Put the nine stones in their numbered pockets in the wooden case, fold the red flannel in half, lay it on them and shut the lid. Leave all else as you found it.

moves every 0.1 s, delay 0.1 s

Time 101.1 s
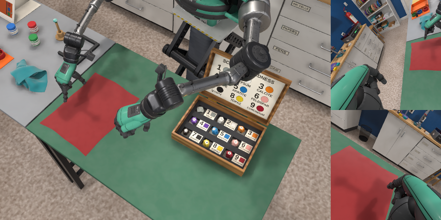C557 R396765446510599493442500419070t515488623i515602625m506544574r490541566l479539559e429714552 L469701364500600500600500502040t515491625i515416626m506456575r490460566l478461559e557677410

Le506482499
Le505482500
L501500500
hold
hold
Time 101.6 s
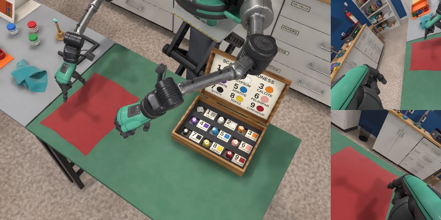C557 R396765446510599493442500419070t515488623i515602625m506544574r490541566l479539559e429714552 L469701364500600500600500502040t515491625i515416626m506456575r490460566l478461559e560669409

hold
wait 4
R497499503t500511502i499495501 L494506510501498500500e504498500
R494499505500501500500t500517502i499490501 L487513520501494500500
R494499505t500516501i500491500 L482524529501489500500
Rt500512500 L480532531502486500500
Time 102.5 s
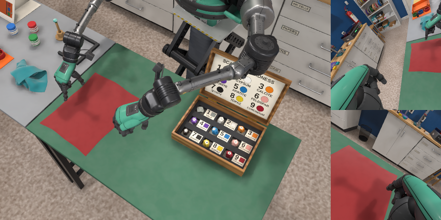C557 R395765447509599493441500419056t515497624i515594627m506544574r490541566l479539559e429714552 L467704368500600501600500506040t515491625i515416626m506456575r490460566l478461559e562669409

Rt500505500i500499498 L480538532503484500500
Rt500503500i500495499 L480539531502484501500
Rt500506500i500499500r500500499 L480539532502484501500
Rt500501500r500499500 L479540532502484501500e491505501
Rt500499500i500501500 L479539532502483501500e486504502
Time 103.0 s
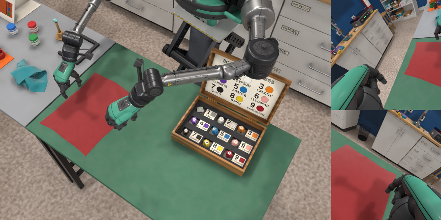C557 R394765448510599493441500419040t515510624i515587626m506544574r490541566l479539559e429713552 L457722384499600504595500532040t515491625i515416626m506456575r490460566l478461559e563673409

R500500500t500503500i500493500m500500499r500500499 L480539532502484501500e481507502
Rt500499500i500500499m499500500r500501500 L480539531502484501500
Rt500500499i500501500m500500501 L480541531502483501500
Rt500498500i500499500m500500501 L479539531502483502500
Ri500497500 L480539532502483502500
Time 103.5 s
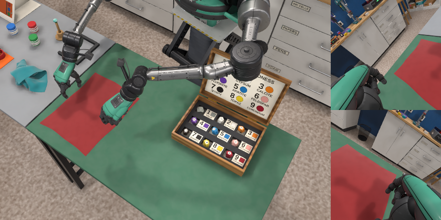C557 R394765448510599493441500419040t515511624i515587625m506544574r490541566l479540559e429714552 L447742399496600506582500557040t515491625i515416626m506456575r490460566l478461559e553678410

Ri500498500r500499500 L480539532502484502500
L481538531502484501500e468520516
L483533527501486501500e471517516
L487524521500489501500e477514514
L493514513500494501500e487510509
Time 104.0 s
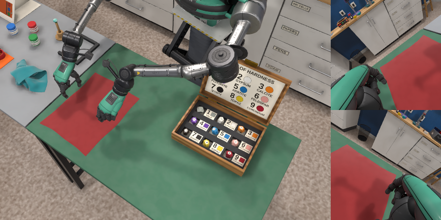C557 R394765448510599493441500419040t515510624i515584626m506544575r490540566l479540559e429714552 L437761415492599508564500577040t515491625i515416626m506456575r490460566l478461559e538688417

hold
hold
hold
L500500500
R500506500 L500507499
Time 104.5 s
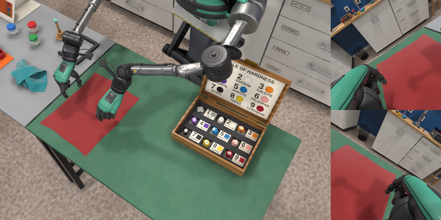C557 R395765448510599493441500419040t515510624i515584626m506544575r490540566l479540559e429714552 L435765418490599507560500580040t515491625i515416626m506456575r490460566l478461559e535690419

R499517501 L500519497501499500500
R500527501500501499500 L501528496
R500528501 L501530496
R500524500500500500500 L501525498
R500517500 L501518500
